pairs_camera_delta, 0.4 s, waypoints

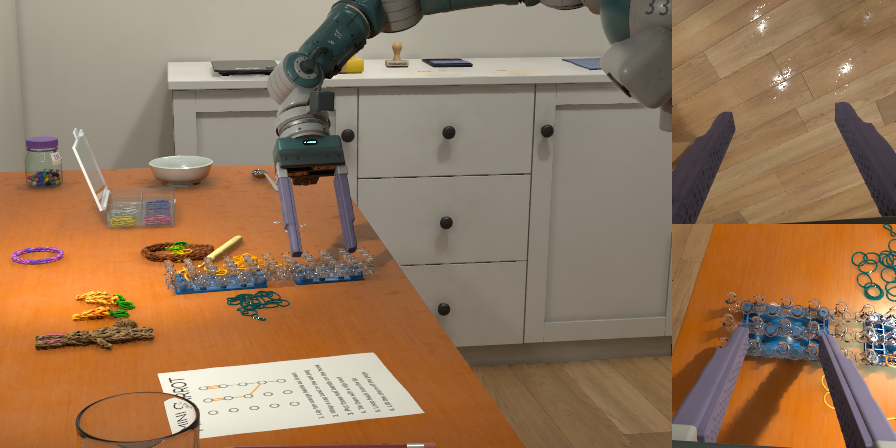R -15 24 1346, 16 91 -38, -97 7 -25, 56. L 491 105 1017, -6 97 24, 25 -22 94, 80. Camera 396, 0 -97 -25

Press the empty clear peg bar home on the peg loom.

R: position x=-3 y=+0 z=+3 rotation rx=+0.2 ry=-1.5 rz=-0.3 grip=-9 | L: position x=+0 y=+0 z=+0
